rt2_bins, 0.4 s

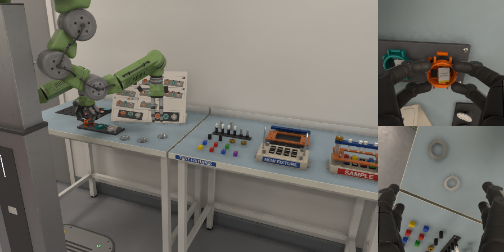R 373 -367 135, 0 0 -100, 89 46 0, 126, tips 18 -74 147, 18 74 147, -18 74 147, -18 -74 147. L 375 50 33, 3 -3 -100, -2 100 -3, 29, tips 19 23 130, 18 -21 131, -18 -22 131, -18 24 131. Base. Camera -878 -1041 612, 87 35 -36, 38 -92 1

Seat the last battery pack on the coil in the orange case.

0 128 128 128 128 128 128 0 128 128 128 128 128 128 128 128 128 128 128 128 128 128 135 115 103 129 228 128 128 128 128 128 128 128 128 128 128 128 128 128 128 128
